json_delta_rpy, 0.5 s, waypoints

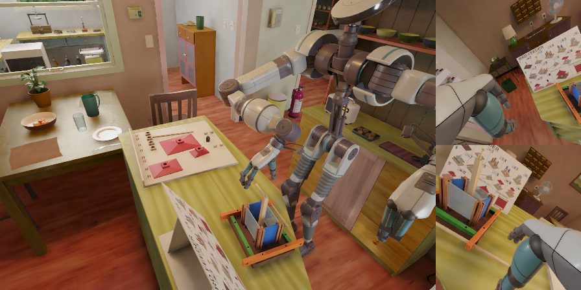R 548 134 78, 0 0 -100, 99 -13 0, 119, tips 22 -13 152, 34 128 154, 9 130 155. L 580 633 347, 0 0 -100, -98 -20 0, 15, tips 21 -33 153, 23 -83 155, 8 -54 93. Base. Camera 1108 766 822, -40 -72 -56, -88 47 2

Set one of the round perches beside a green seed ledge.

{"right": {"position": {"x": -0.1, "y": -0.3, "z": -6.9}, "rotation": {"roll": -0.5, "pitch": -0.1, "yaw": 0.5}, "grip": 0.69, "thumb": {"thumb_x": 0.3, "thumb_y": 20.7, "thumb_z": 1.1}, "index": {"index_x": -0.1, "index_y": -22.0, "index_z": 0.4}, "middle": {"middle_x": -0.1, "middle_y": -20.7, "middle_z": -0.8}}, "left": {"grip": 0.12, "thumb": {"thumb_x": -0.1, "thumb_y": -0.5, "thumb_z": 0.0}, "index": {"index_x": -0.3, "index_y": 1.0, "index_z": -0.1}, "middle": {"middle_x": -0.1, "middle_y": -0.1, "middle_z": 0.2}}, "base": {"forward": -0.1, "left": 0.1, "turn_left": 0.0}}
